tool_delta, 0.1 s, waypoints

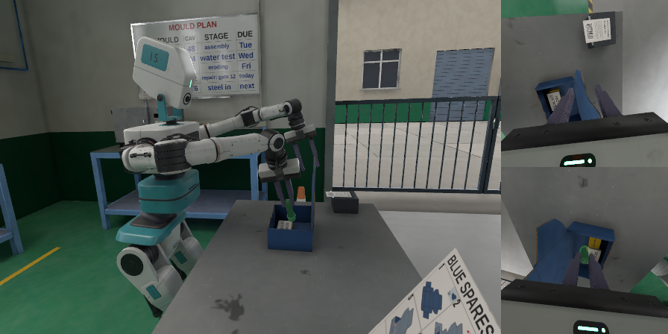R 119 361 949, 23 91 36, -97 17 20, 20. L 244 290 1185, 27 95 -12, 94 -29 -18, 52. Base. Camera 544, -1 23 97, 100 4 0

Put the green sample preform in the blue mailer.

R428480530504490496495 L500500499500500500500 B500500500
